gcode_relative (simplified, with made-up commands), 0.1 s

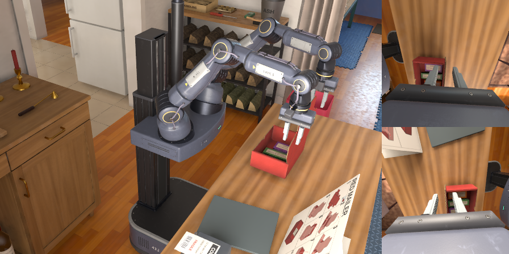R 570 -194 220, -1 0 -100, -100 3 1, 36. L 581 117 220, 0 0 -100, 100 -4 0, 36. Base. Camera 783 -1351 990, -39 74 -55, 87 49 3

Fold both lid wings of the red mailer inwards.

T1 G91 G1 X0.2 Y0.4 Z-6.4 A0.0 B0.0 C-0.5 S35.8
T2 G91 G1 X0.1 Y-0.6 Z-6.3 A0.0 B0.4 C0.5 S35.5
